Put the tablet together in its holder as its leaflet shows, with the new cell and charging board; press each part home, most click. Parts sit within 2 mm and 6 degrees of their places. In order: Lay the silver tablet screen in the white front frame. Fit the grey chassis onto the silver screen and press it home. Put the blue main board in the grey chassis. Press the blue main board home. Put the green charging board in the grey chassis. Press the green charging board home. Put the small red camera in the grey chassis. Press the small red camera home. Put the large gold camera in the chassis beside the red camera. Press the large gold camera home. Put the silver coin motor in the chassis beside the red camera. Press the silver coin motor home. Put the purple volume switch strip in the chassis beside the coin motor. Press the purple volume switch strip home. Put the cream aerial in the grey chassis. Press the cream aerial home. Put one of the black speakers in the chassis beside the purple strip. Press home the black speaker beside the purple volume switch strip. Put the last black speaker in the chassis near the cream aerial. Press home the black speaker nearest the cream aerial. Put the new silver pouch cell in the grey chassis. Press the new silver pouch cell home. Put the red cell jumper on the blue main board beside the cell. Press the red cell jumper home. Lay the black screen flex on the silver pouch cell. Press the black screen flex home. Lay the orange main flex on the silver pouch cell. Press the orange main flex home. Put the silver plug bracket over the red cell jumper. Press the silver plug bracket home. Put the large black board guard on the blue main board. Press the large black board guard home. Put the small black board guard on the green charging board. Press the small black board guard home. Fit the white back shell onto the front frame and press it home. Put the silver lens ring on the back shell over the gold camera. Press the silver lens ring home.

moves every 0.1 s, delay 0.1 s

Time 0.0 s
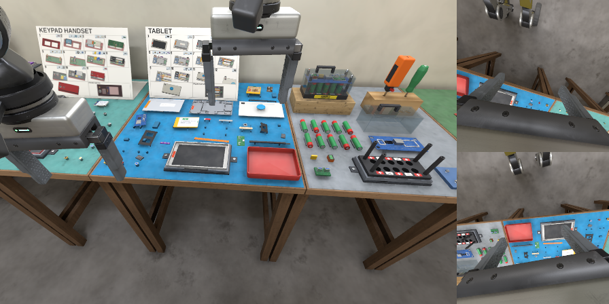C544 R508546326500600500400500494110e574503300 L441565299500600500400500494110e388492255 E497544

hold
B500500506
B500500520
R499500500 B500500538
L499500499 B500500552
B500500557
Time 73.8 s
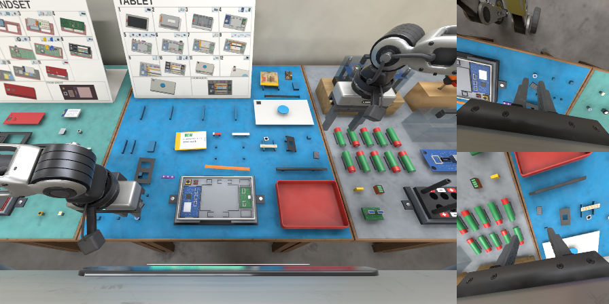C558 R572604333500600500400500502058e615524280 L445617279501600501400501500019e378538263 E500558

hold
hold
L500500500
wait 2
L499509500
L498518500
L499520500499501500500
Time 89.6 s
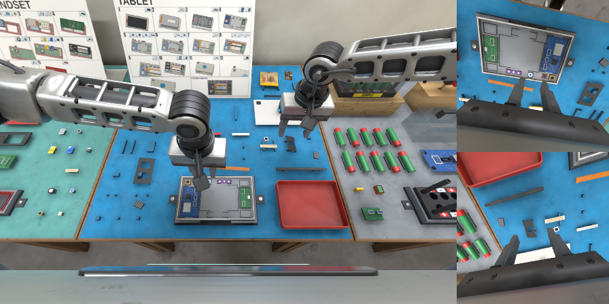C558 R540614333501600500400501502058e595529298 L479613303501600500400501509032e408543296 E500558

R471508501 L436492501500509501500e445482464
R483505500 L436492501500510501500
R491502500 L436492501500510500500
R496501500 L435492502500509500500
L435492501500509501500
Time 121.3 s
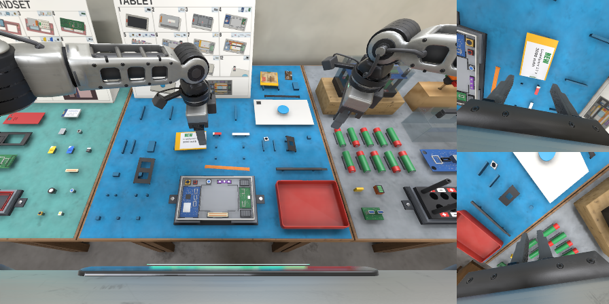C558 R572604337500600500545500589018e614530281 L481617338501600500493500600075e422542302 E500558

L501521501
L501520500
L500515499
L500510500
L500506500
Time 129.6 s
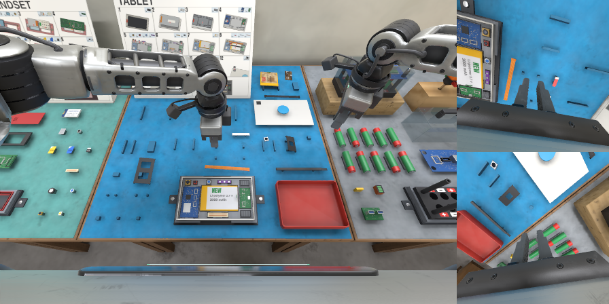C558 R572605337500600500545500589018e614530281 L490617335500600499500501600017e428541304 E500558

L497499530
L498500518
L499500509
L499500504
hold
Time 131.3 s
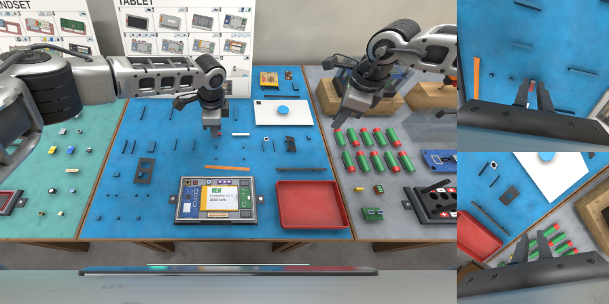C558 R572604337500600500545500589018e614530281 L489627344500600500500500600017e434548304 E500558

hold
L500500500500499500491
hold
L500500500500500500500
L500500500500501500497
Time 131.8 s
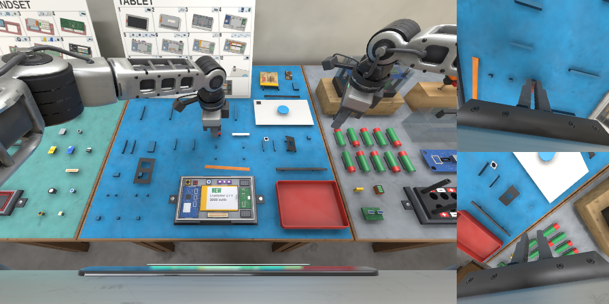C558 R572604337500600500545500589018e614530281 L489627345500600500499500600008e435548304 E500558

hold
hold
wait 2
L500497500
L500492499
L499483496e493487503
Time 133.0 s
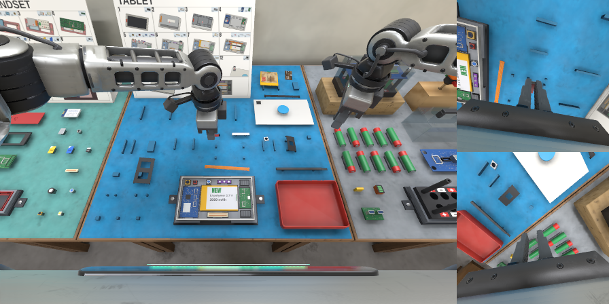C558 R572604337500600500545500589018e614530281 L486617329500600501500499600008e421542302 E500558

L489501438
L489501440
L490502445
L492504454
L495508470
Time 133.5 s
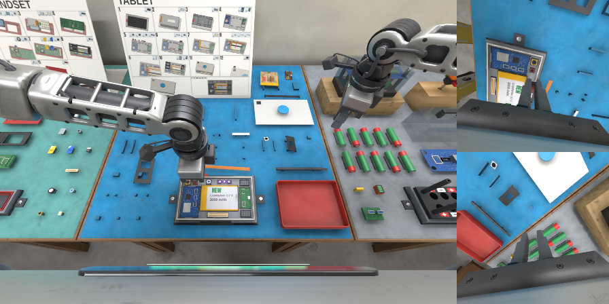C558 R572604337500600500545500589018e614530281 L481618298500600501500499600008e411543297 E500558

L497510486
L499508495
L500504498
L500502499
hold
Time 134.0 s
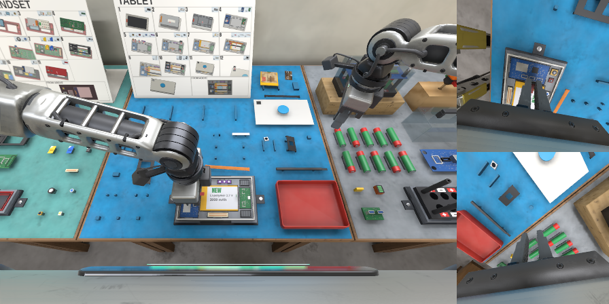C558 R572604337500600500545500589018e614530281 L480621292500600500500500600008e411546296 E500558

hold
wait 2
L500504499
L500509499501501500500
L500509499
L500506500
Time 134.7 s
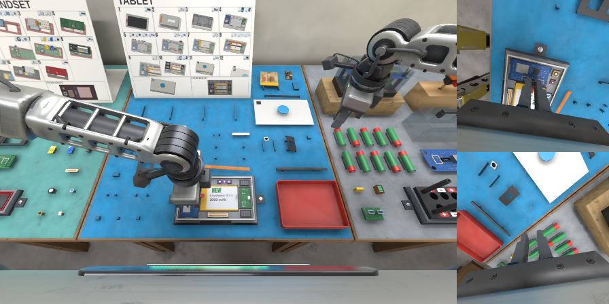C558 R572604337500600500545500589018e614530281 L480624292500600501500499600008e411547296 E500558

L500504500
L500503500500500500505
hold
hold
hold
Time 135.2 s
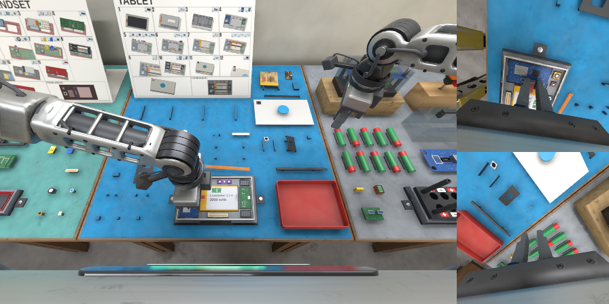C558 R572604337500600500545500589018e614530281 L480625292500600501501499600013e411548296 E500558

L500500499e501496502
L500497499e501495502
L500495500
L500496501
hold
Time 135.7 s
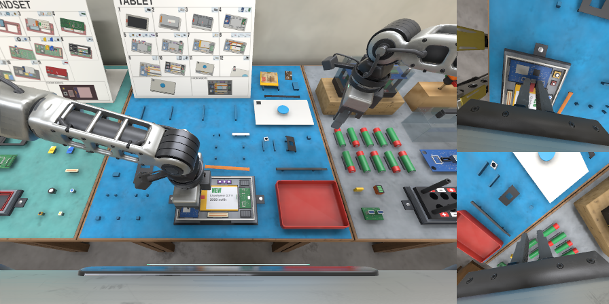C558 R572604337500600500545500589018e614530281 L480624292500600501501499600013e411546297 E500558

hold
L500500500500500500487
hold
hold
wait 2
L500502500
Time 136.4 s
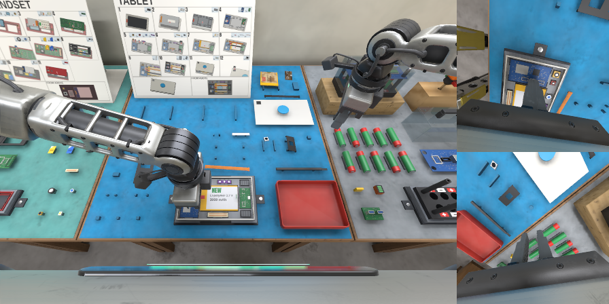C558 R572604337500600500545500589018e614530281 L480624292500600501501499600000e411546297 E500558

L500503500499499500500
L500505500
L500506500500500500500
L500508500
L500509500
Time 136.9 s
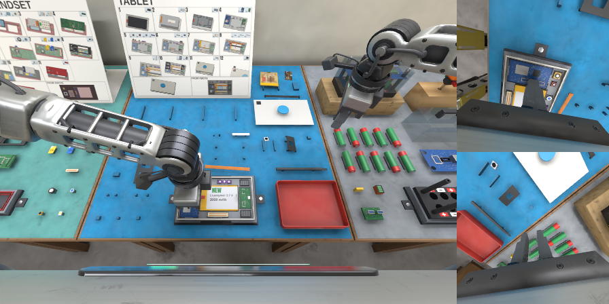C558 R572604337500600500545500589018e614530282 L480625292500600501500499600000e411547297 E500558

R500501501
hold
L499505500
L499502500
L500501500
hold
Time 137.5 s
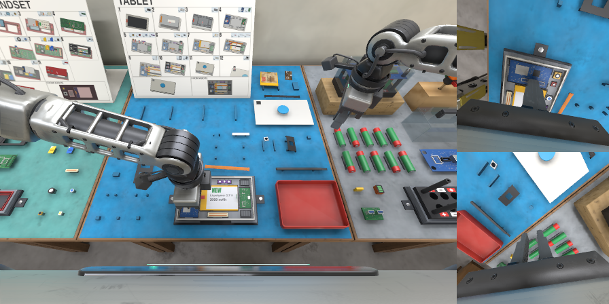C558 R572605337500600500545500589018e614530281 L480625292500600500500500600000e411547296 E500558

hold
hold
L500498500
L499493500
L496483501
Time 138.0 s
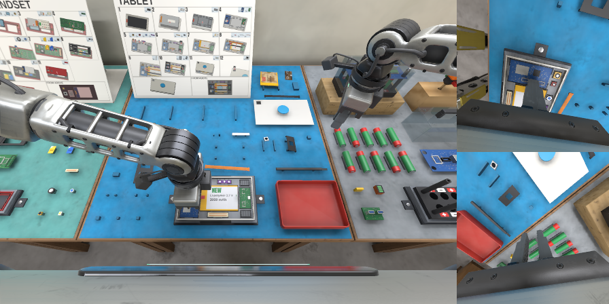C558 R572604337500600500545500589018e614530281 L480624292500600500500500600000e411547296 E500558

L490476503
L473476510
L455481516
L445486519
L442489520
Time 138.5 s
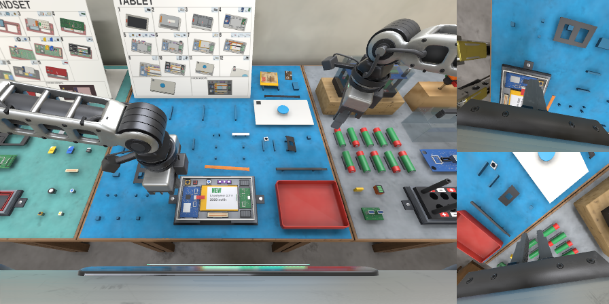C558 R572604337500600500545500589018e614530281 L462613298500600500500500600000e394536287 E500558

L441490521e462480460
L441490521
L442490520
L443490520
L448491518
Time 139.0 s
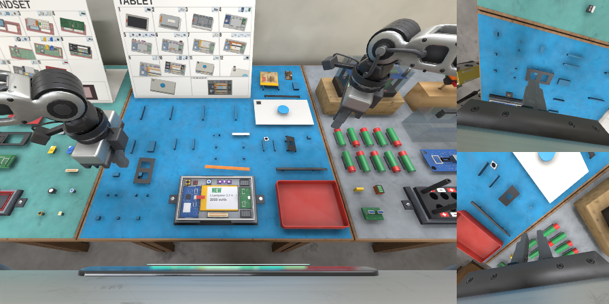C558 R572604337500600500545500589018e614530281 L431607309500600500500500600000e378529265 E500558

L456492516
L468495511
L479497507
L489498504
hold
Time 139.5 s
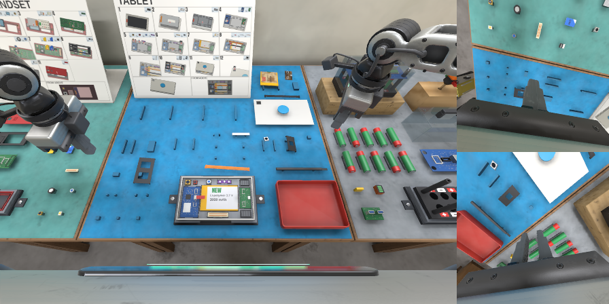C558 R572604337500600500545500589018e614530281 L415604314500600500500500600000e375528258 E500558

hold
hold
B500500504
B500500515
B500500530
R499500500 L499501499 B500500545
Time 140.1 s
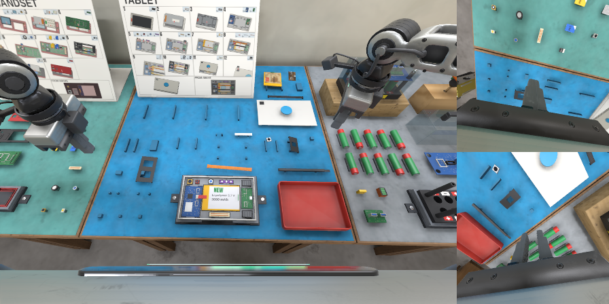C558 R572604337500600500545500589018e613530281 L415604314500600500500500600000e374528258 E500558

B500500557
R499500501 L499500499 B500500566
B500500570
R499500500 B500500569
L500500500 B500500565
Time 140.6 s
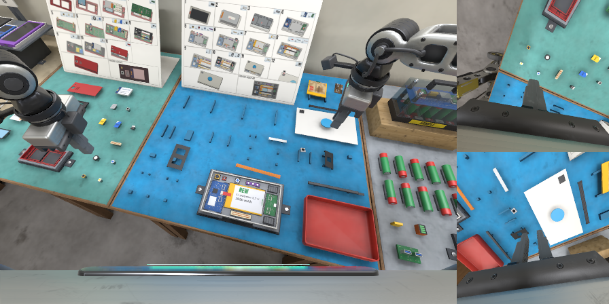C558 R572604337500600500545500589018e613530282 L415604314500600500500500600000e375528257 E500558

B500500558
B500500547
B500500533
R501500500 L501500500 B500500517
R502500499 L502500501
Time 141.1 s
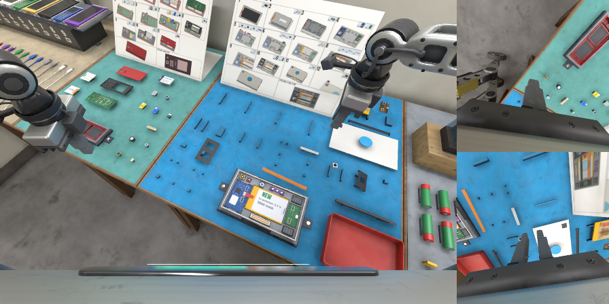C558 R572604337500600500545500589018e613530282 L415604314500600500500500600000e375528257 E500558

hold
hold
hold
R502501500
R511504498
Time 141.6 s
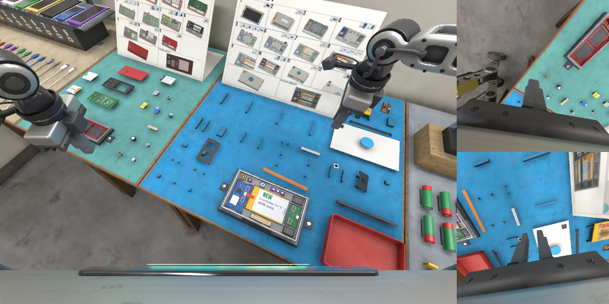C558 R572605337500600500545500589018e614530281 L415604314500600500500500600000e375528258 E500558

R522508495
R536513492
R546517492
R552519498
R553519505
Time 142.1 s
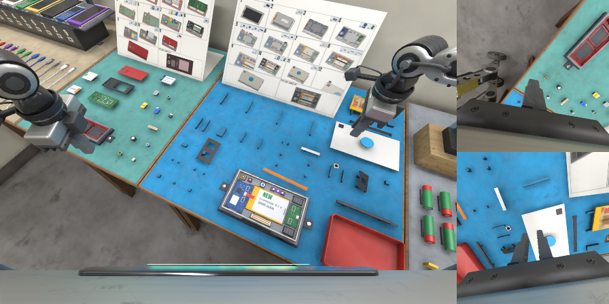C558 R592612335500600500545500589018e620532273 L415604314500600500500500600000e375528258 E500558

R550517517
R544514528
R533510533
R523507532
R514503525
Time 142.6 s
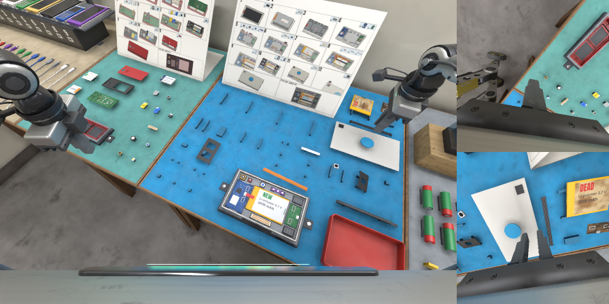C558 R613619348499600500545501589018e613538281 L415604314500600500500500600000e375528258 E500558

R508502516
R503500509
R501500505
R500500502
hold
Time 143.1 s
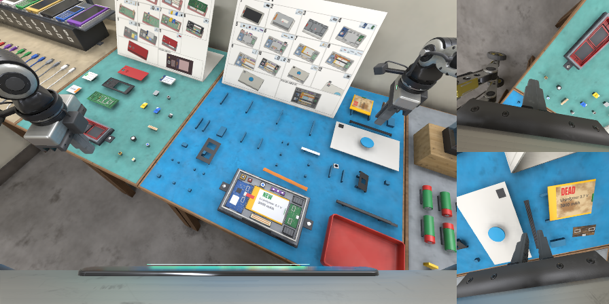C558 R616619353499600500545500589018e608540286 L415604314500600500500500600000e375528258 E500558

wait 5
R501500500
hold
hold
hold
R500509500
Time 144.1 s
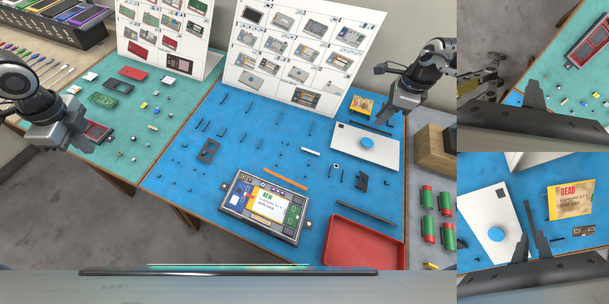C558 R616619353500600500545500589018e608540286 L415604314500600500500500600000e375528258 E500558

R499517500500500499500
R499520500
R501517500
R500513500
R500509500
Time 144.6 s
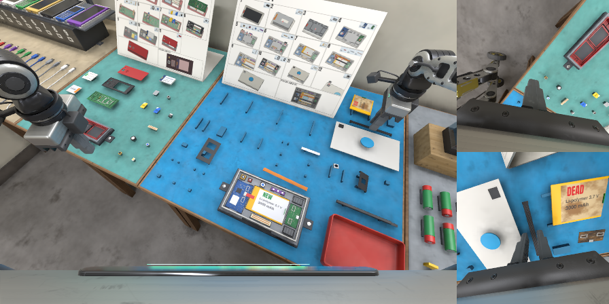C558 R616627353500600500545500589018e605544287 L415604314500600500500500600000e375528258 E500558

hold
R500502501
hold
R500500500500500500490
hold
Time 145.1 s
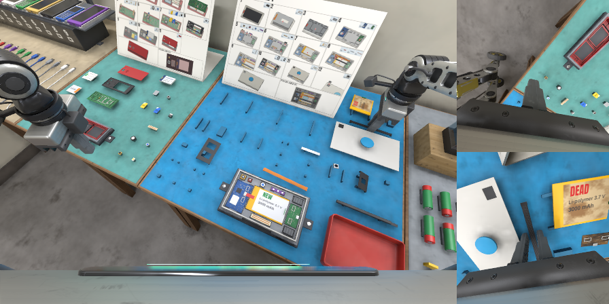C558 R616629353500600500545500589018e604545288 L415604314500600500500500600000e375528258 E500558

hold
hold
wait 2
R500497500
R500492500
R500483499
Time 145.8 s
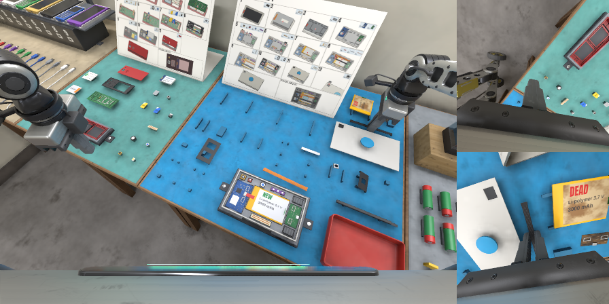C558 R616628353501600500545500589009e605544287 L415604314500600500500500600000e375528258 E500558

R498475496
R493476483e525478479
R486481470e530477470
R477486462500498500500
R467492458500496501500
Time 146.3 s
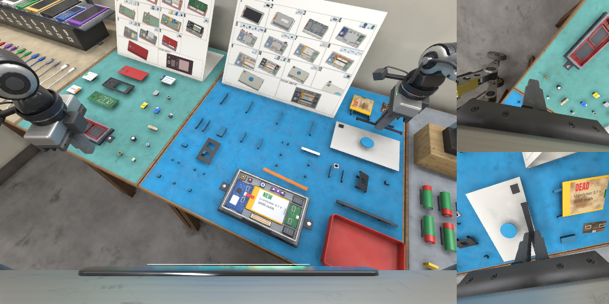C558 R610617342501600500544499590009e617534276 L415604314500600500500500600000e375528258 E500558

R456496461499492501500
R447498470499488500500
R441498481500485500500
R439499487500483501500
R442499491499483501500e486500523
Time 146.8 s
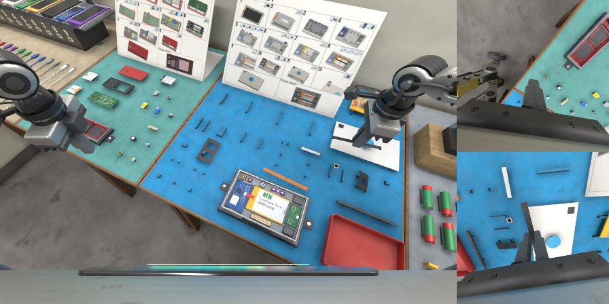C558 R582615327500600501522499598009e620533272 L415604314500600500500500600000e375528258 E500558

R449499493499485500500
R460498495500488500500
R472499496500492500500
R484500498500495501500
R493500499
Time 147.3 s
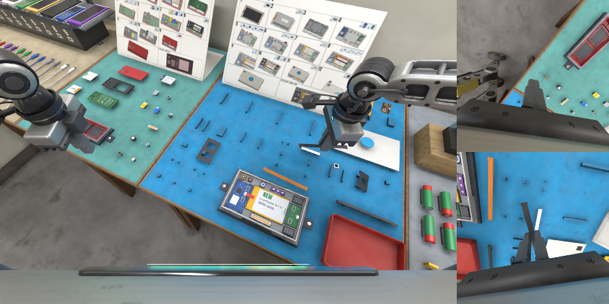C558 R563614325501600500502500600009e614533281 L415604314500600500500500600000e375528258 E500558

hold
hold
hold
B500500496
B500500485
B500500469
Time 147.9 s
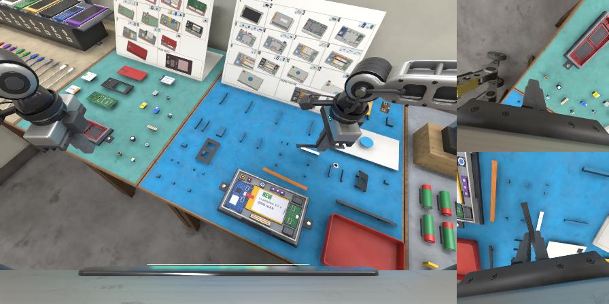C558 R563614324500600500502500600009e614533281 L415604314500600500500500600000e375528258 E500558

R502500500 L501500501 B500500454
B500500442
R501500499 L501500500 B500500434
L501500500 B500500431
B500500431
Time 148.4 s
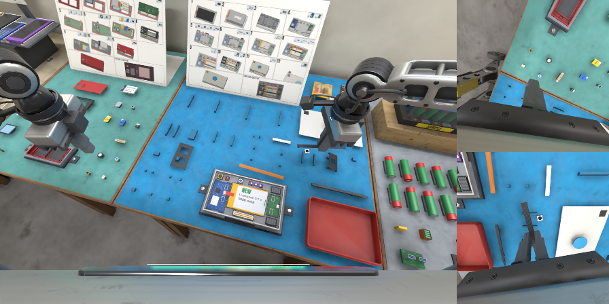C558 R563614324500600500502500600009e614533280 L415604314500600500500500600000e375528258 E500558

B500500436
B500500444
B500500457
B500500471
R499500501 L499500499 B500500487
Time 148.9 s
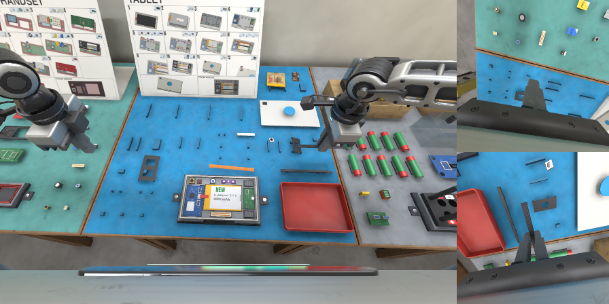C558 R563614324500600500502500600009e614533280 L415604314500600500500500600000e375528258 E500558

R498500501 L498500499
hold
R500500500
hold
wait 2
R500497500
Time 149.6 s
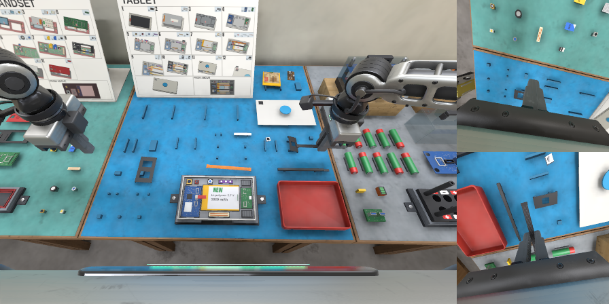C558 R563614324500600500502500600009e614533281 L415604314500600500500500600000e375528258 E500558

R498494499
R487495494
R474500487
R459503478
R448504472
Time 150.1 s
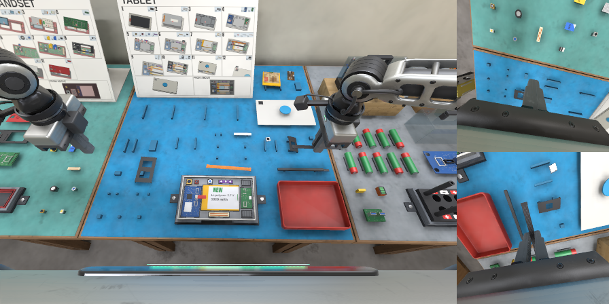C558 R555613320500600500502500600009e611534284 L415604314500600500500500600000e375528258 E500558

R443504470
R442504469500499500500e466510528
R442504469e458510529
R442504469
R442504469
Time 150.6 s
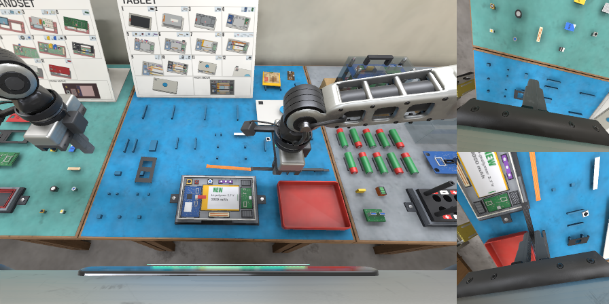C558 R524615304500600501501499600009e590540299 L415604314500600500500500600000e375528258 E500558

R443504470
R448505473
R456506476
R471509485
R485511493
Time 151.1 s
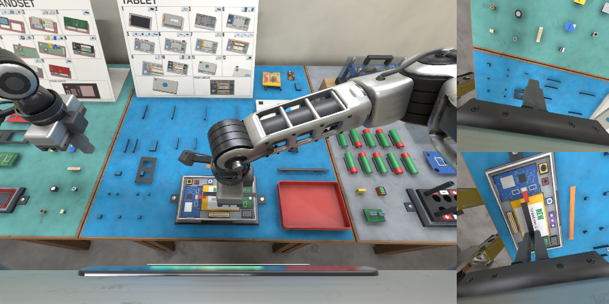C558 R497618289500600501501499600009e565549304 L415604314500600500500500600000e375528258 E500558

R495509497
R498504498
hold
hold
hold
